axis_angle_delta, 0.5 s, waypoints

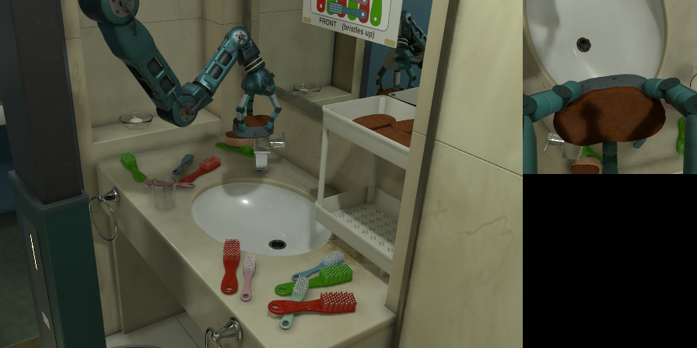R 496 -8 281, -6 1 -100, -62 78 5, 79, tips 0 -44 153, 43 25 153, -43 25 153. Base. Camera -467 -1218 855, 57 70 -43, 78 -62 3

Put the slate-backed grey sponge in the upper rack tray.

position: 0.4 0.0 -0.2; rotation: 0.03 1.00 0.00 0.3; gripper: 6.3; thumb: 0.0 0.5 -0.1; index: -0.5 -0.3 -0.1; middle: 0.6 -0.4 -0.1
base: 0.1 0.0 0.0
